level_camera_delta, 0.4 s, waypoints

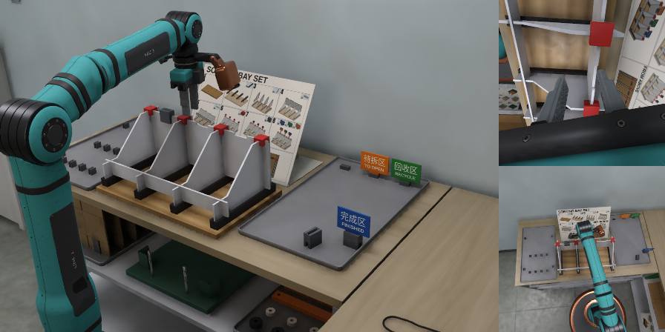R -193 590 1585, -1 100 0, 37 0 93, 40. Base. Camera 827, -2 44 90, 100 5 0

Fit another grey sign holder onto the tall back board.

R613517369500454499500 B500500500
